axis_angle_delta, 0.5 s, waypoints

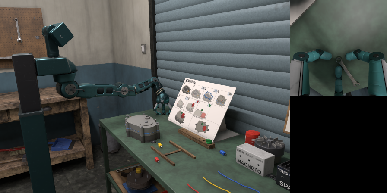R 710 21 -2, 2 0 -100, -45 89 -1, 39, tips 0 -28 136, 24 14 136, -24 14 136. Base. Camera -107 -1333 520, 43 87 -24, 89 -46 -5

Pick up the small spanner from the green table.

position: 0.0 0.0 -0.2; gripper: 3.1; thumb: 0.0 0.5 0.0; index: -0.3 -0.2 0.1; middle: 0.4 -0.2 0.0
base: 0.0 0.0 0.0
